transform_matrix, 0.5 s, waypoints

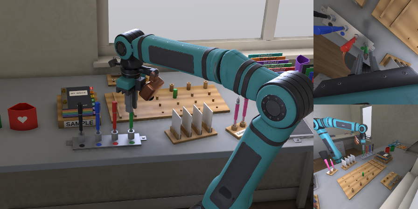R 250 286 134, -2 -1 -100, 94 -33 -1, 20. Camera -1189 -23 1047, 84 13 -52, 17 -98 3
matrix: 0.333 0.943 -0.018 0.250 0.943 -0.333 -0.012 0.286 -0.018 -0.013 -1.000 0.134; gripper: 0.020

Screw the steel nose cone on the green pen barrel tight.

matrix: -0.479 0.878 -0.024 0.250 0.878 0.479 -0.014 0.286 -0.001 -0.028 -1.000 0.134
